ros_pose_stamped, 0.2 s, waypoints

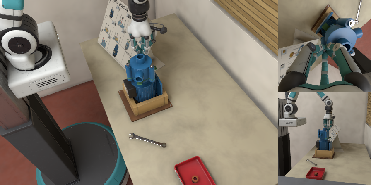R 479 -46 277, -3 -6 -100, -97 23 2, 10, tips 0 -13 146, 12 -4 146, 7 11 147, -8 11 147, -13 -4 146. Base. Camera 230 -786 973, 17 60 -78, 93 -37 -8
pose: {position: {x: 0.4786, y: -0.0458, z: 0.2768}, orientation: {x: 0.622, y: -0.782, z: 0.014, w: 0.032}}
gripper: {position: 0.0098}
thumb: {thumb_x: 0.0000, thumb_y: -0.0128, thumb_z: 0.1462}
index: {index_x: 0.0120, index_y: -0.0038, index_z: 0.1463}
middle: {middle_x: 0.0074, middle_y: 0.0105, middle_z: 0.1466}
ring: {ring_x: -0.0076, ring_y: 0.0106, ring_z: 0.1467}
little: {little_x: -0.0125, little_y: -0.0039, little_z: 0.1464}
base: {forward: 0.0000, left: 0.0000, turn_left: 0.000}

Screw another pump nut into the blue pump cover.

pose: {position: {x: 0.4771, y: -0.0455, z: 0.2742}, orientation: {x: 0.622, y: -0.782, z: 0.013, w: 0.033}}
gripper: {position: 0.0043}
thumb: {thumb_x: 0.0000, thumb_y: -0.0138, thumb_z: 0.1462}
index: {index_x: 0.0080, index_y: -0.0028, index_z: 0.1462}
middle: {middle_x: 0.0044, middle_y: 0.0065, middle_z: 0.1465}
ring: {ring_x: -0.0076, ring_y: 0.0095, ring_z: 0.1467}
little: {little_x: -0.0125, little_y: -0.0039, little_z: 0.1474}
